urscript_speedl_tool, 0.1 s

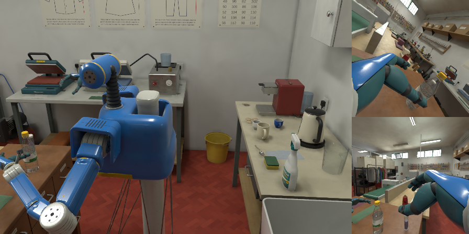R -600 538 1639, -39 56 -73, -87 -48 10, 58, tips 15 10 124, 21 83 125, 4 84 125. L -745 728 1243, 2 18 98, 100 0 -2, 96, tips 15 12 123, 21 -106 124, 4 -106 125. Base. Camera 896, 0 40 92, 100 0 0

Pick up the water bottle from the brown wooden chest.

speedl(in_tool([0.058, 0.085, 0.180, 0.25, -0.34, -0.60]), a=5) # right
rq_move(100) # right
set_thumb([0.000, 0.000, 0.000]) # right
set_index([0.000, 0.000, 0.000]) # right
set_middle([0.000, 0.000, 0.000]) # right
speedl(in_tool([-0.062, -0.001, 0.053, -0.08, 0.07, 0.00]), a=5) # left
rq_move(0) # left
set_thumb([0.000, 0.000, 0.000]) # left
set_index([0.000, 0.000, 0.000]) # left
set_middle([0.000, 0.000, 0.000]) # left
set_base([0.000, 0.000, 0.00])
